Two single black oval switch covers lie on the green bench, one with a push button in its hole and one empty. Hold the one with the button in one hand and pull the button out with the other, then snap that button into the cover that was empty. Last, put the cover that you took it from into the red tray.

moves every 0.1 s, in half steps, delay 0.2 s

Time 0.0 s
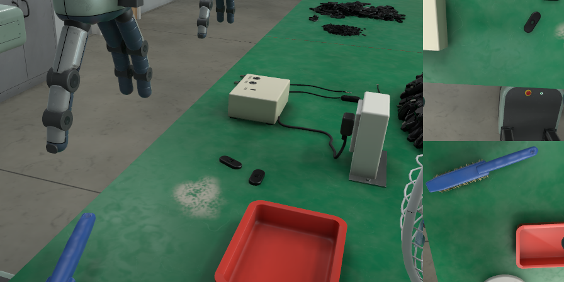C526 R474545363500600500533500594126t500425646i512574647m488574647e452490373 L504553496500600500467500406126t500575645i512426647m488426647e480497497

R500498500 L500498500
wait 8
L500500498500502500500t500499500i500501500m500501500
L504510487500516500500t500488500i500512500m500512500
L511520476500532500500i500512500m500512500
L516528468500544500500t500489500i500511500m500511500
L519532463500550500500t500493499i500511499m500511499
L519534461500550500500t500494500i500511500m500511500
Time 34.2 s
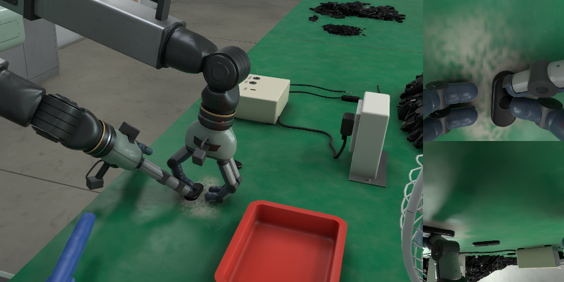C526 R482612448561563548440498580126t500424645i512574647m488574647e422563420 L499617437485599505407484533026t500522630i512479631m488479631e487552444

Lt500495499
hold
Lm500498501
hold
Lt500494499
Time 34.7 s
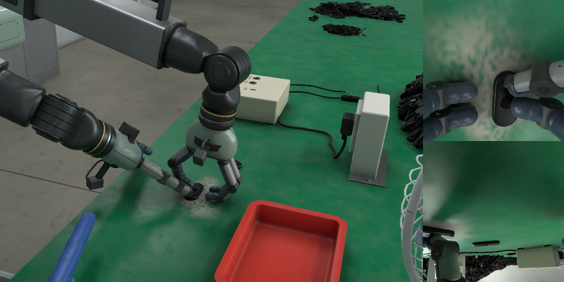C526 R482612448561563548440498580126t500424645i512574647m488574647e423563420 L499617437485599506407484533027t500523630i512479631m488479631e488552444

hold
hold
L509510495t500494498
L511510494t500493498
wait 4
Lt500492497
L509510495
Lt500491497
hold
Lm500498501
hold
Lt500490496
L511510494
hold
Lm500497500
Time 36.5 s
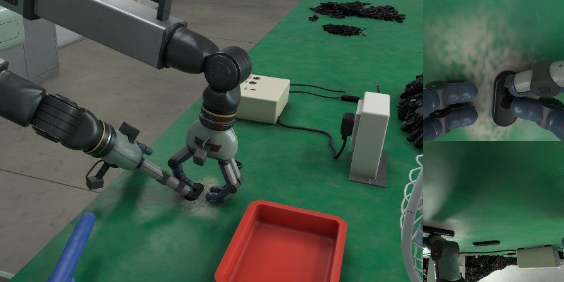C526 R482612448561563548440498580126t500424645i512574647m488574647e423563420 L500617437485599506407484533027t500523630i512479631m488479631e488552444

Lt500489496
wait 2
Lt500489495m500499501
Lt500488495m500500501
hold
Rt500516506
Lm500501501
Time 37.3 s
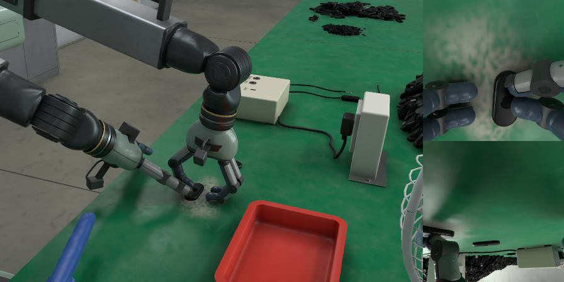C526 R482612448561563548440498580126t500424645i512574647m488574647e423563420 L500617437485599506407484533028t500523630i512479631m488478630e488552444

hold
L514510496t500487494
Rt500515505 L514510498i500499501m500501501
hold
hold
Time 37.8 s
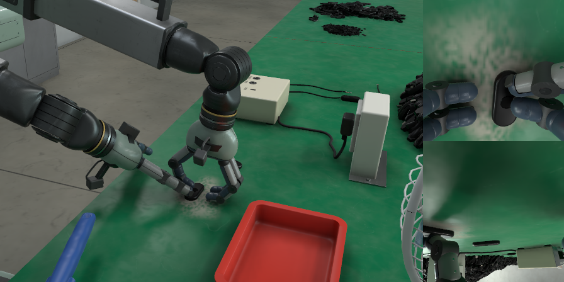C526 R482612448561563548440498580126t500424646i512574647m488574647e423563420 L500617437485599506407484533027t500523630i512479631m488479631e488552444

Rt500514504 L511510494
L511510493
Lt500486494
R500528502
hold
R500528502 Lt500486493
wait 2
L511510494
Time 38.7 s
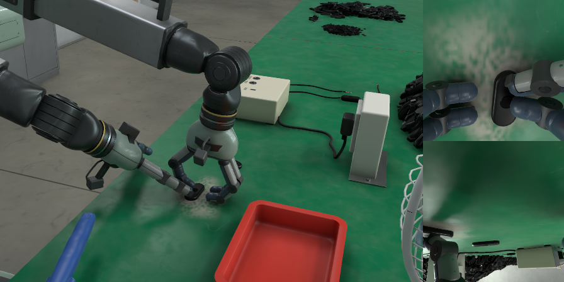C526 R482612448561563548440498580126t500424645i512574647m488574647e423563420 L500617437485599506407484533026t500523630i512479631m488479631e488552444

R501528504
Lt500494497i500497502m500498501
Lt500495497m500498501
Rt500516505 Lt500496498i500496502m500498501
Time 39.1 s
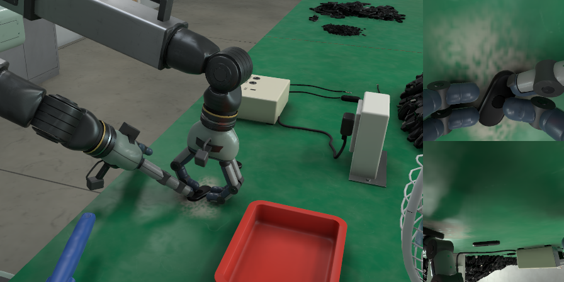C526 R482613448561563548440498580126t500423645i512574647m488574647e423563420 L500617436485599505407484533019t500516627i512480630m488481630e488552444

Lt500497498m500497501
Lt500498498
Lt500499499
Rt500516506 Lt500500499m500497502
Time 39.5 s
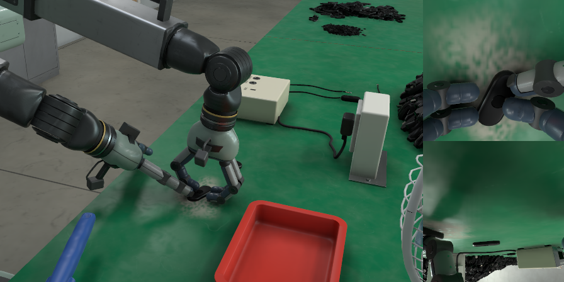C526 R482613448561563548440498580126t500423645i512574647m488574647e423563420 L500617436485599505407484533019t500516627i512480630m488480630e488552444

Lt500501500i500495502
Rt500517506 Lt500502501i500495503
Lt500502501i500494503m500496502
Lt500502501
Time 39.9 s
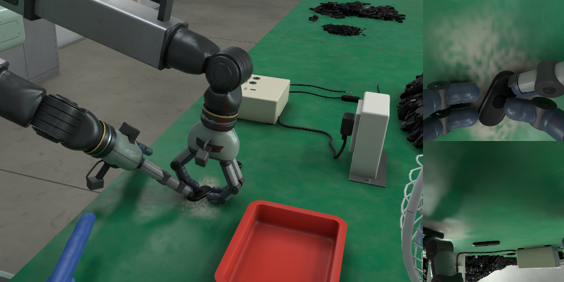C526 R482613448561563548440498580126t500423645i512574647m488574647e423563420 L501617436485599505407485533020t500518627i512480630m488480630e488552444

Lt500503502i500494503
Lt500503502m500496503
L504506499t500503502i500494503
Lt500503502
L504508499t500503502m500496502
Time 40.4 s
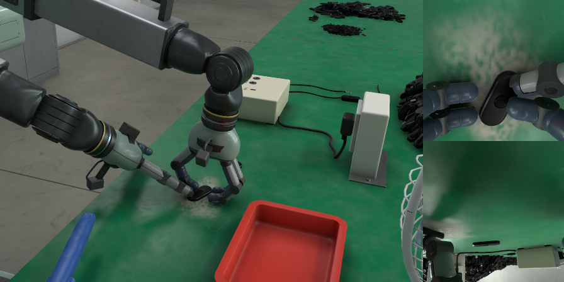C526 R482613448561563548440498580126t500423645i512574647m488574647e423563420 L501617436486599505407485533024t500521629i512479631m488479631e488552444

hold
Lt500503501
Rt500517505 Li500496502
hold
Lt500502501m500497501
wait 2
L498482502497508494500t500505501i500492501m500493501
L491458505494516489500t500506501m500492501
L485440508491524481500t500504500i500494500m500495500
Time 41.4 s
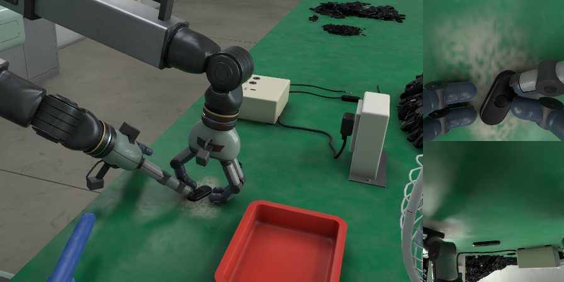C526 R482613448561563548440498580126t500424645i512574647m488574647e423563420 L501617436486599505407485533028t500523629i512478631m488478631e488551444

Rt500517506 L485440508489528477500t500500499i500501499m500501499
L491458505491522481500i500504499
Lt500498500i500504499m500503499
L500494500499506496500
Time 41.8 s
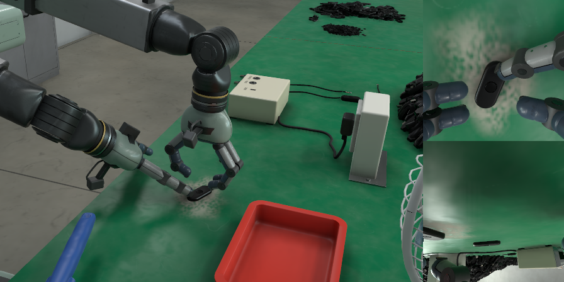C526 R482613448561563548440498580126t500424645i512574647m488574647e422563420 L499609437495600502410494543039t500528630i512471632m488472631e481544447

hold
Rt500517505
hold
L504502499
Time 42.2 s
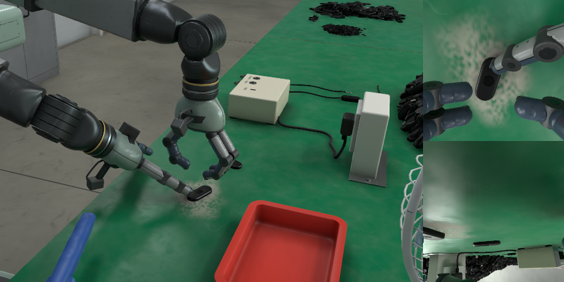C526 R482613448561563548440498580126t500424645i512574647m488574647e422563420 L498606438500600500413500549034t500526630i512475631m488475631e477541448

L504502499500502502500t500497500i500505500m500505500
L508510497503510506500
L509518493507520511500i500505500m500505500
L513524490510526515500t500497500
L513528488512530517500t500497500
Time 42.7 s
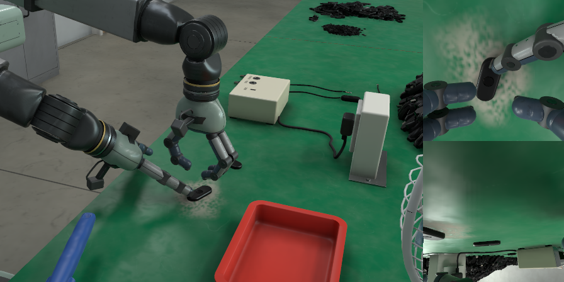C526 R482613448561563548440498580126t500424645i512574647m488574647e422563420 L498607438498600501414498551028t500524630i512479631m488479631e477542448

L511538491510526517500t500499499i500503499m500502499
L509546493508522513500t500498500i500501500m500501500
L505540495505514509500t500498498i500503499m500503499
Lt500499500i500499500m500500501
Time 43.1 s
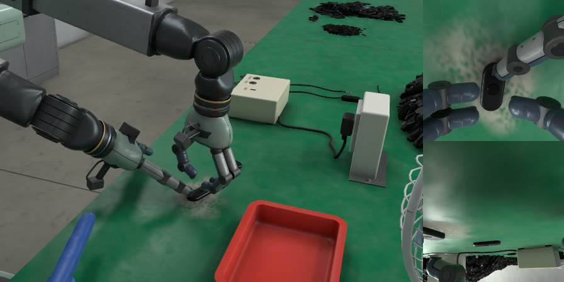C526 R482613448561563548440498580126t500424645i512574647m488574647e422563420 L500612436490599508424487563023t500521629i512481630m488481630e484546443

L504510498
hold
Lm500499500
hold
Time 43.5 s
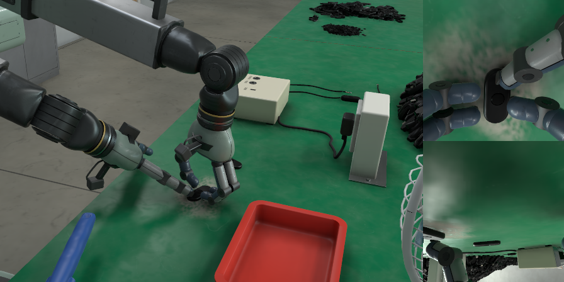C526 R482613448561563548440498580126t500424645i512574647m488574647e422563420 L500616436488599510427484567022t500520629i512481630m488481631e486550441

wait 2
L502502500
L502504500
L502506500
L502510500
L502510500
L504512499
L504510499
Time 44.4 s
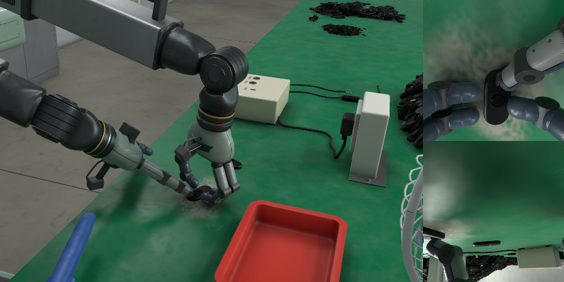C526 R482613448561563548440498580126t500424645i512574647m488574647e422563420 L500616436488599510427484566022t500520629i512481630m488481631e486551441

L502502500
hold
Lt500500501
hold
hold
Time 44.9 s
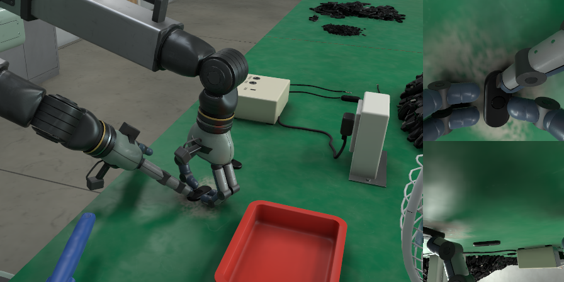C526 R482613448561563548440498580126t500424645i512574647m488574647e422563420 L500617436488599510427484566022t500520629i512481630m488481631e486551441

hold
Lt500501501
L504502498
L504504498
hold
hold
Rt500517506 L502506500t500500501
hold
hold
hold
L504504499
hold
Rt500517505
hold
hold
hold
L504506498
hold
hold
hold
L504504499
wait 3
Lt500500501
hold
hold
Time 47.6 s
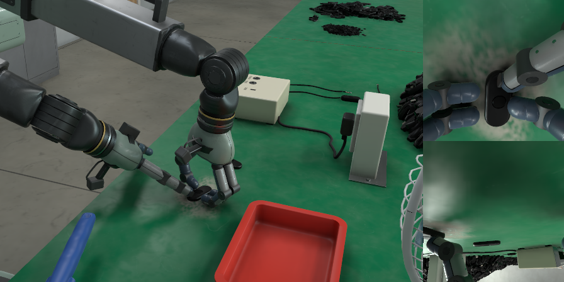C526 R482613448561563548440498580126t500424645i512574647m488574647e422563420 L500617436488599510427484566022t500521630i512481630m488481631e486551441

L504506498
hold
hold
hold
L504504498t500499501
hold
hold
L504506499
Rt500516505
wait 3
L504506498
hold
hold
L504504498
Rt500517506
hold
L504506499
hold
Rt500517505 Lt500500499
Lt500500499
Lt500501500
Lt500500501
